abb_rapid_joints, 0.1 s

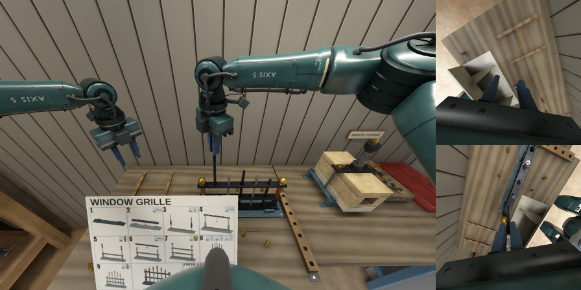R joints 114 10 -103 83 -66 85 125, 458 9 346, 1 0 -100, -82 -57 0, 9. L joints 123 51 -125 98 -71 80 91, 471 286 300, 0 0 -100, 78 -63 0, 38. Torso joints 497. Base. Camera 116 0 619, 80 0 -60, 0 -100 0
T_ROB_R: MoveAbsJ [113.9,10.1,-103.2,83.3,-65.9,84.7,124.5], vmax, fine, tool0;
T_ROB_R: g_MoveTo 8.8;
T_ROB_L: MoveAbsJ [123.3,50.7,-125.3,98.3,-70.7,79.6,90.6], vmax, fine, tool0;
T_ROB_L: g_MoveTo 37.9;
Set_torso [497.3];
Set_base [0.0,0.0,0.0];

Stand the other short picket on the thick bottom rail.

T_ROB_R: MoveAbsJ [112.8,10.2,-104.0,84.0,-66.9,83.4,125.0], vmax, fine, tool0;
T_ROB_R: g_MoveTo 0.0;
Set_base [-0.1,0.1,0.0];
